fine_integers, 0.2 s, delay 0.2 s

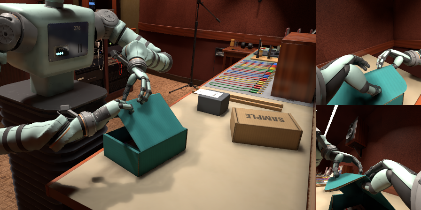R 447 -121 979, 6 93 -36, 67 23 70, 4, tips 11 27 104, 20 43 105, 3 44 106. L 427 -65 996, 2 -64 -77, -96 21 -19, 58, tips 13 -4 104, 17 -74 105, 3 -74 105. Base. Camera 872 -694 1278, -46 81 -36, 86 50 4
44731,-12097,97925,-8862,-21558,-15060,363,1062,2713,10351,1992,4291,10492,324,4383,10566,42682,-6458,99566,15854,-21058,7736,5816,1274,-357,10439,1747,-7424,10523,308,-7442,10491,0,0,0

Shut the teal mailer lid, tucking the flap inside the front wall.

44729,-12071,97901,-8851,-21591,-15014,0,1322,5466,9049,1579,2729,9730,407,3433,10116,42448,-6949,98087,15480,-22119,10059,3052,1346,-2470,10289,1744,-5974,10473,311,-6548,10443,9,16,1
